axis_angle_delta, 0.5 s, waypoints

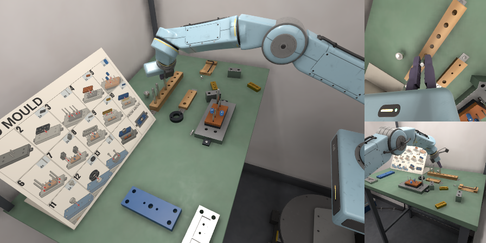R 825 -46 91, 33 -33 -88, -71 -71 0, 9. Camera 440 576 570, 33 -62 -71, -91 -41 -6

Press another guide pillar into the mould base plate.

position: -3.5 2.3 5.5; rotation: 0.23 -0.95 0.19 0.3; gripper: 0.0
